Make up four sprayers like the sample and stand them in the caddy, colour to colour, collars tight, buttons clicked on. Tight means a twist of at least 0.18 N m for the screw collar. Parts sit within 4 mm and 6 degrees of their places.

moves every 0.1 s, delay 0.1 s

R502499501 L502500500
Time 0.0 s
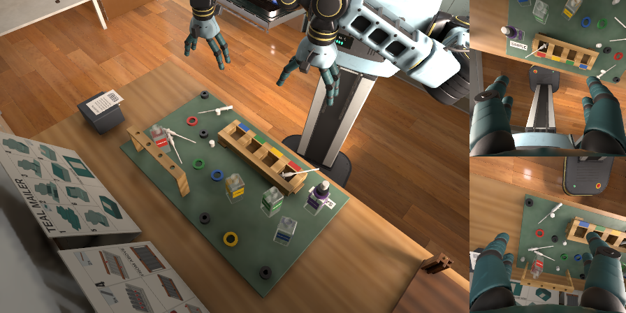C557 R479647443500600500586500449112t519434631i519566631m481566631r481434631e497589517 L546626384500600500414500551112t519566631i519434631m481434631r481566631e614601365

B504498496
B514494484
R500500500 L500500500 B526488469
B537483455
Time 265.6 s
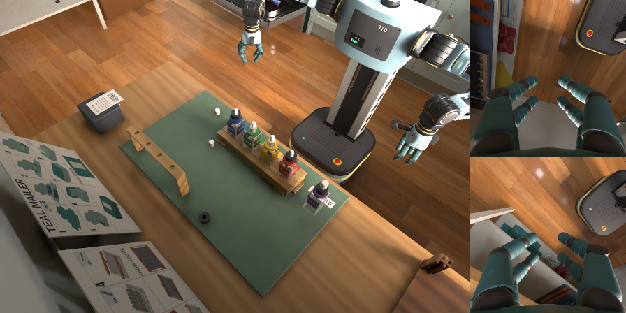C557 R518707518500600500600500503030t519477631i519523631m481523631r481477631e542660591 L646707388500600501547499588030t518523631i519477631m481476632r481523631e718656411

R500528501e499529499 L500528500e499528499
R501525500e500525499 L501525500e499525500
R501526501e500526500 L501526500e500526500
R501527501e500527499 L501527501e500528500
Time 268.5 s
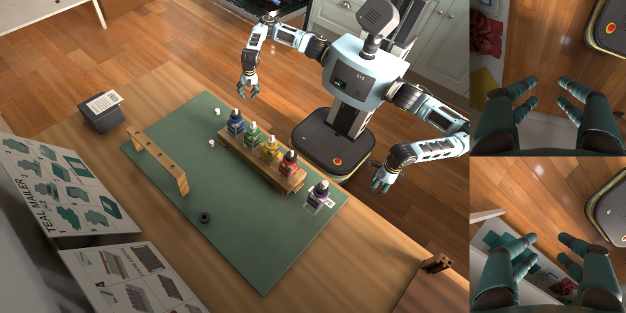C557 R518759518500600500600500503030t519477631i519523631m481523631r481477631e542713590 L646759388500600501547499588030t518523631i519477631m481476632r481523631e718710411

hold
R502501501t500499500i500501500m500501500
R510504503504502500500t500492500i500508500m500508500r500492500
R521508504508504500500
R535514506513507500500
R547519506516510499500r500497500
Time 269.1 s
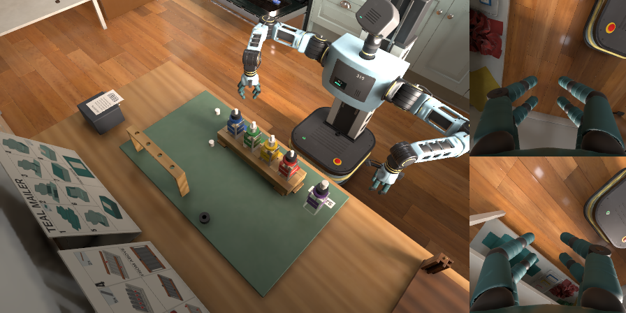C557 R522761519500600505600500500043t519470631i519529631m481529631r481471631e542713590 L646759388500600501547499588030t518523631i519477631m481476632r481523631e718710411

R559524506519512499500
R567529506521513498500
R573532504523513497500
R577535503523514495500
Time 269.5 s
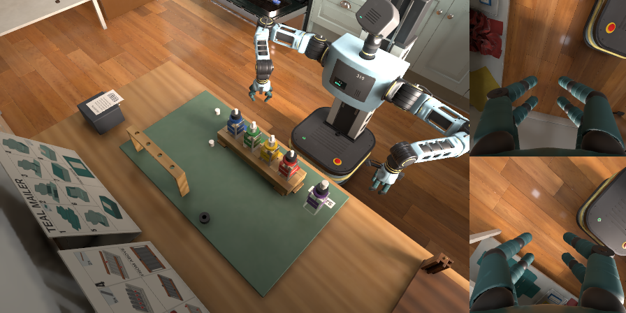C557 R540769521502597525599501488046t519469631i519531631m481531631r481469631e538713583 L646759388500600501547499588030t518523631i519477631m481476632r481523631e718710411

R580537502523514494500
R582539501523514493500
R583540500523514492500e488518430
R583541499522514492500
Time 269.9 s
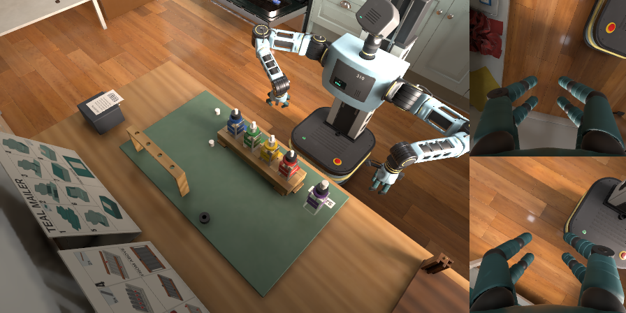C557 R565780522512587547596501473046t519469631i519531631m481531631r481469631e533717564 L646760388500600501547499588030t518523631i519477631m481476632r481523631e718710411

R583543498522515491500
R583544497521515490500
R583546497520515489500
R582546496520515488500
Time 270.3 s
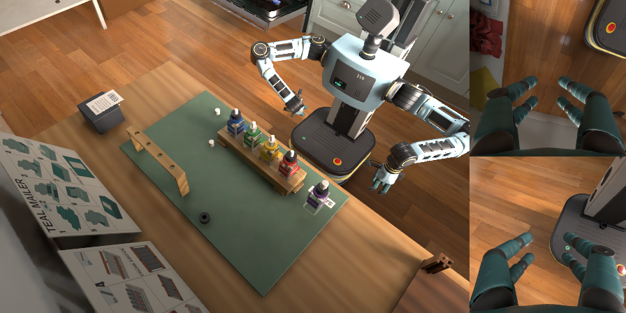C557 R591793522528571564591501459046t519469631i519531631m481531631r481469631e534729541 L646760388500600501547499588030t518523631i519477631m481476632r481523631e718710411

R580547497519515488500
R577547497519515487500
R574547498518515487500
R571547498517516486500
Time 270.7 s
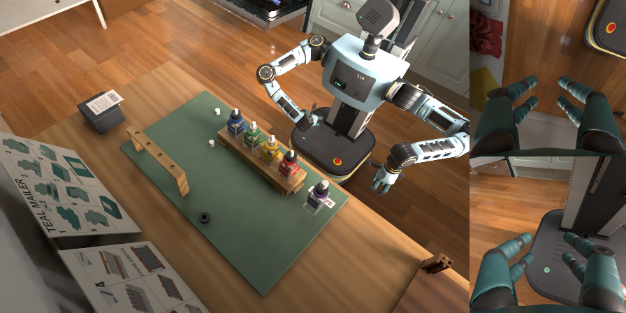C557 R616808521546551573584501446046t519469631i519531631m481531631r481469631e545748529 L646760388500600501547499588030t518523631i519477631m481476632r481523631e718710411

R567547499517516486500
R563547501516515485500
R558547502515513485500
R552546504514510486500
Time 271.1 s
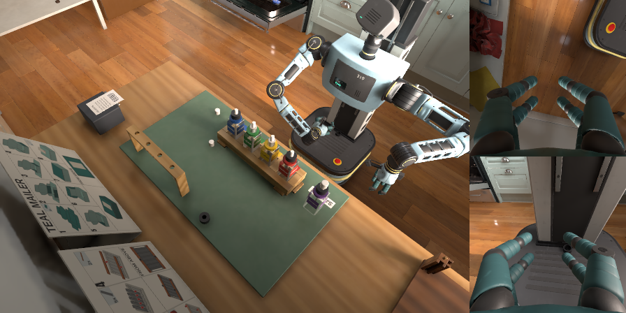C557 R637822521563527573575501434046t519469631i519531631m481531631r481469631e561766526 L646760388500600501547499588030t518523631i519477631m481476632r481523631e718710411

R544541505509507490500
R536534505
R526526505
R518520504
